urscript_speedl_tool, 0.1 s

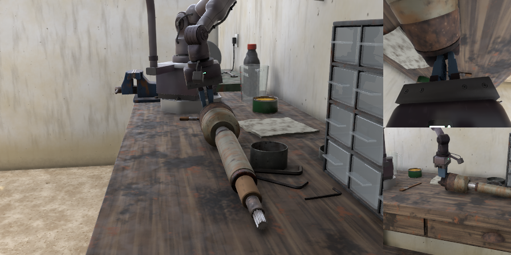R 39 191 1020, 15 98 10, -99 15 -5, 8. Camera 1169, -1 25 97, 100 2 0

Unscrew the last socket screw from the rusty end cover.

speedl(in_tool([0.001, 0.001, -0.003, 0.52, 0.00, 0.00]), a=5)
rq_move(192)
